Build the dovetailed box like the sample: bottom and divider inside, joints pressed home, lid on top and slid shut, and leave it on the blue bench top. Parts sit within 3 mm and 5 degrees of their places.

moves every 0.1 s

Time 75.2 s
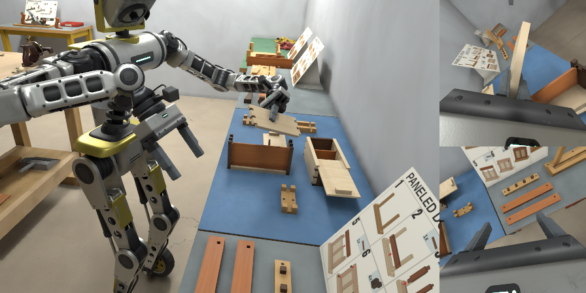C528 R488595400559577475461500408096e387565393 L543608497475527407449578537012e505603596

L482508513480519483500
L483510514480518483500
L484513513480517483500
L485517512480517483500
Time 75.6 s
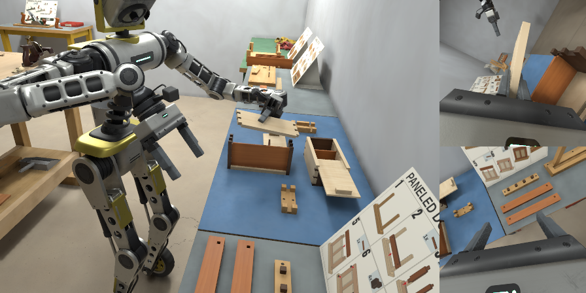C528 R488595400559577475461500408096e387565393 L536613503455508411479596520012e500611592

L487522509481516483500
L490526507483514484500
L494525504489510489500
L498522502495505495500
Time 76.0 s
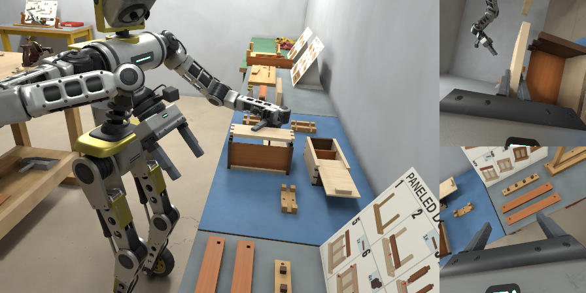C528 R488595400559577475461500408096e387565393 L533623506440500420499600501012e501614583

L499514501498502498500
hold
hold
hold
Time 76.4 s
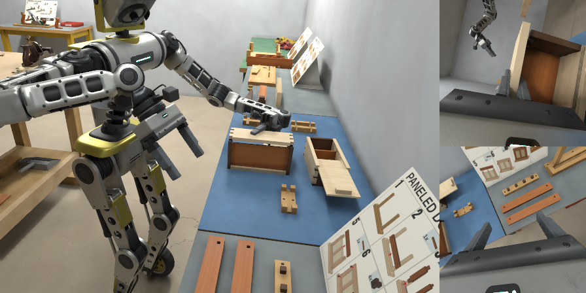C528 R488595400559577475461500408096e387565393 L532626506440500420500600500012e501615580

hold
hold
L501499500
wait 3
L500501499
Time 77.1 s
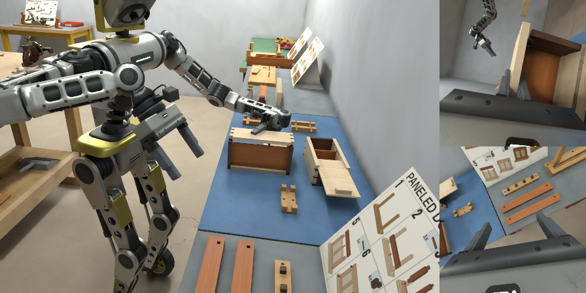C528 R488595400559577475461500408096e387565393 L533626506440500420500600500012e501614580

L500502499500500501500
L500502500500500502500
L500502500500500502500
L500503500
